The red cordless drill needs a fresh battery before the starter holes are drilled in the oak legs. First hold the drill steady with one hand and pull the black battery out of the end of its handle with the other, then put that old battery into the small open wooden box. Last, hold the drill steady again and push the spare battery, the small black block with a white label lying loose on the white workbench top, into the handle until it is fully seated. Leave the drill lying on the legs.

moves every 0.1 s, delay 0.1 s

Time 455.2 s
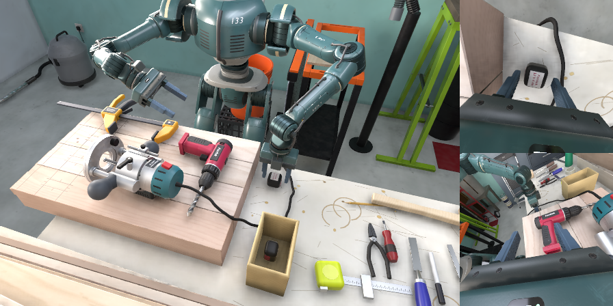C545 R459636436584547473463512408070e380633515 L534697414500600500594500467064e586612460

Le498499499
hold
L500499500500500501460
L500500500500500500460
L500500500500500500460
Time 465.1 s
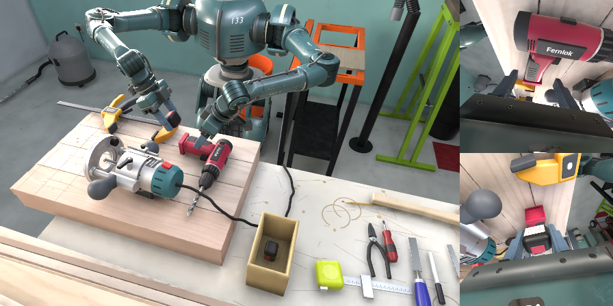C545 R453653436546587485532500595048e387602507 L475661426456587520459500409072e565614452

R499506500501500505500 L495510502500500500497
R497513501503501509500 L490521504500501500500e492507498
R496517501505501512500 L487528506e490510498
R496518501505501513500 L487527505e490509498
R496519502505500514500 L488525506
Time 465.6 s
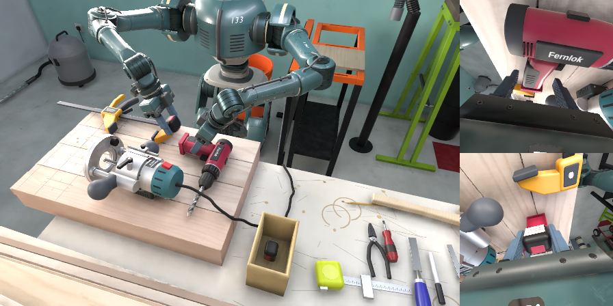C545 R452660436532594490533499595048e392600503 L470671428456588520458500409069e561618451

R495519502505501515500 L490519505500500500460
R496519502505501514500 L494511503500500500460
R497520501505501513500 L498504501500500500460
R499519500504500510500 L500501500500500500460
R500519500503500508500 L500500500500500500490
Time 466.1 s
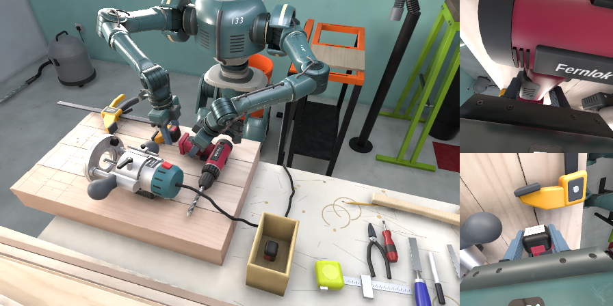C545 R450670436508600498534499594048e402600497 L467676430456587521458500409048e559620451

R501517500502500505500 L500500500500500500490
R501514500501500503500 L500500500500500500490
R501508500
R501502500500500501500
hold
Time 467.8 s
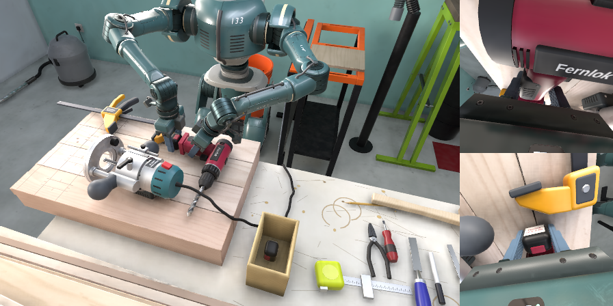C545 R451676436502600500534499594048e406602494 L467676430456587521458500409048e559620451

R508499497
R509499497 L498500501
R510499497 L496500502
R511499497 L493500503
R512499497 L491500504
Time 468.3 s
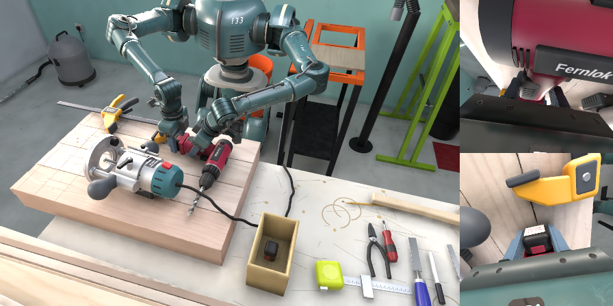C545 R454676435501600501534499594048e409602493 L468676429456588521458500409048e559621451

R513499496 L488500505
R515499496 L487500506
L487500506
hold
hold
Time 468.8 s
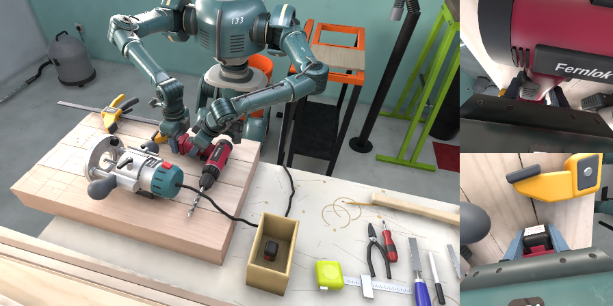C545 R454676434500600501534499594048e410603492 L467676429457588521458500409048e559621451

R511499499 L490500506
R508499500 L492500505
R505499501 L495500504
R503499502 L497500503
R500499502 L500500501
R498499502 L502500500
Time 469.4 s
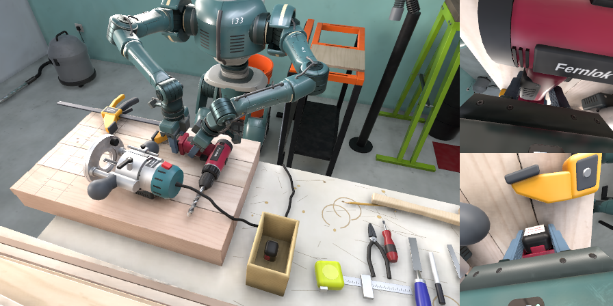C545 R454676435501600500534499594048e409602493 L467676430457588521458500409048e559621451

R497499502
hold
hold
R499499501
R500499500500500500516 L500500499500499500516
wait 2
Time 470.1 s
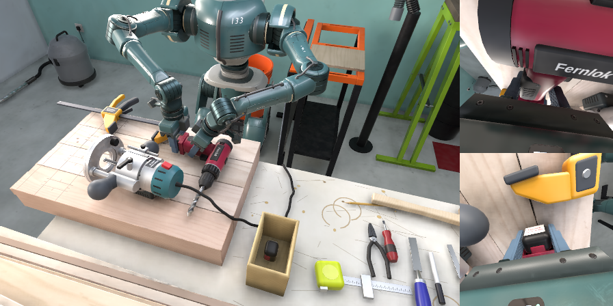C545 R454676435502600500534499594054e408602493 L467676430456588521458501409053e559621451

hold
R500499500 L501498500
R500488500 L505491498
R498475501500500500516 L509481496
R494462505 L515471495
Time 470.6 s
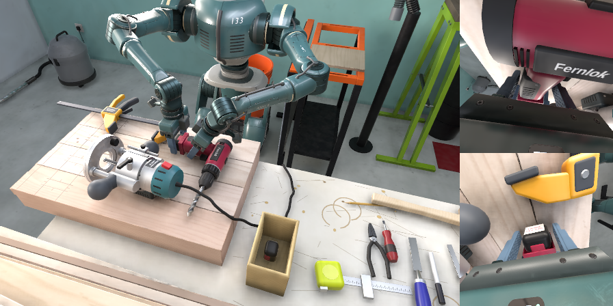C545 R454673435502600500534499594064e408600494 L469674429456588520458501409064e561619451

R488456511 L520465495500501500516e517481504
R483455517 L525462497
R479460522 L528463500
R481470520 L529465502500500500500
R485479515 L528468503
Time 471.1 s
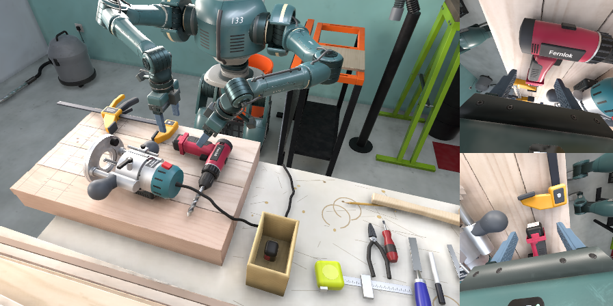C545 R446652443502600500534500594080e398589503 L480655427456588520458500409080e571611454

R492489508 L523475503
L516482502
L508491501
hold
hold
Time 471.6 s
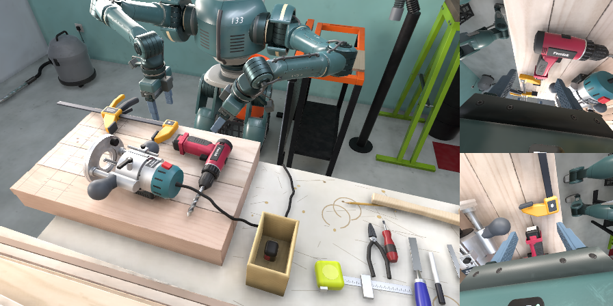C545 R443647445502600500534499594080e396587505 L489645429456587521458500409080e577609456

hold
hold
hold
R500501500
hold
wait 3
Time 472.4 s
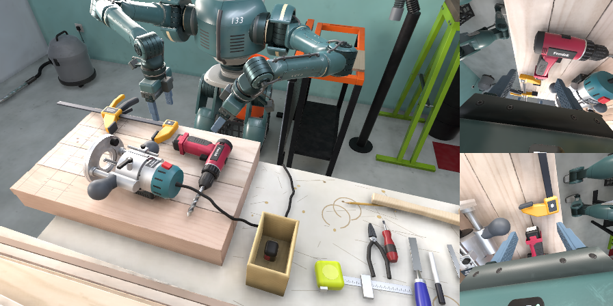C545 R443648445502600500534499594080e397587505 L489645429456587521458500409080e577609456

hold
hold
hold
hold
hold
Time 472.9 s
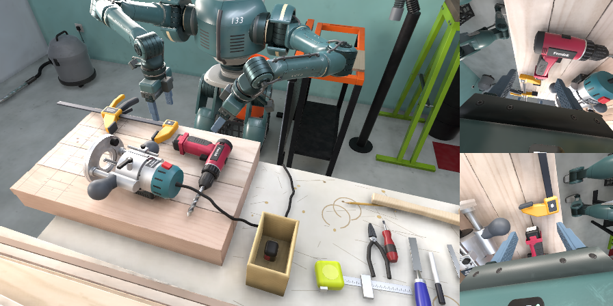C545 R443648445502600500534499594080e397587505 L489645429456587521458500409080e577609456

done
